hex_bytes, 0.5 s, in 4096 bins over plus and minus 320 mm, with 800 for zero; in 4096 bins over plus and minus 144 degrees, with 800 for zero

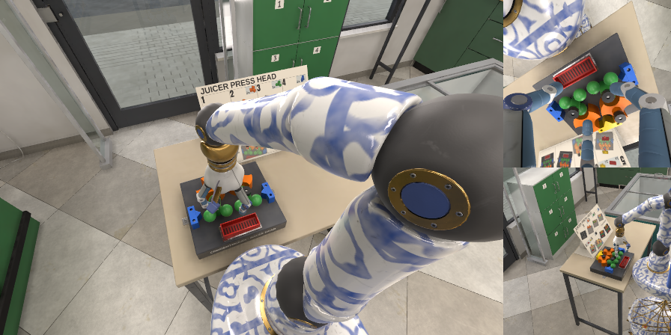R -62 519 314, -1 100 0, -77 0 63, 79, tips 0 -49 147, 41 23 147, -40 24 147. Base. Head -21 51. Camera 693, 0 78 63, 100 0 0

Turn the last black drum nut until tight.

7FB6786F480480568C44C8007E680181C80C8027E680B801800800800800800
